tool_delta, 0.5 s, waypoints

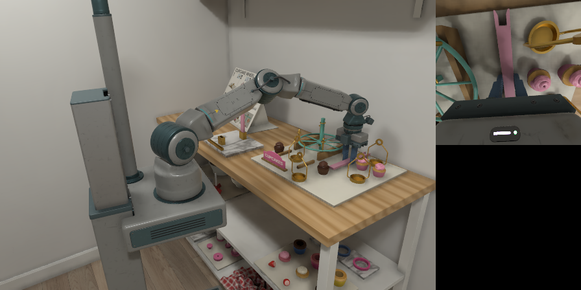R 488 577 1143, 0 100 0, 52 0 -85, 23. Base. Camera 1464, -2 39 92, 100 5 0

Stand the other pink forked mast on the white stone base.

R507461409490511490477 B500500500
